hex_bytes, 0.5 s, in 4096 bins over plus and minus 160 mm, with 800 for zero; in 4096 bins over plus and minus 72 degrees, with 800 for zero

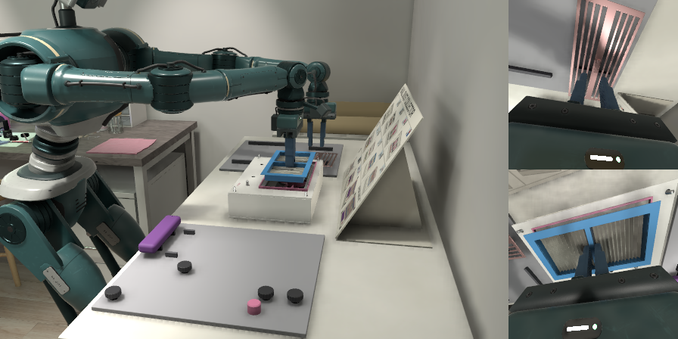R 82 358 1125, 0 100 0, -23 0 -97, 7. L 180 389 1398, -2 99 -11, 97 -1 -24, 24. Base. Camera 462, -1 32 95, 100 2 0

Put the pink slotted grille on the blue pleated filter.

8047F8810800800800FFF89382B8967F27F9800C8C800800800
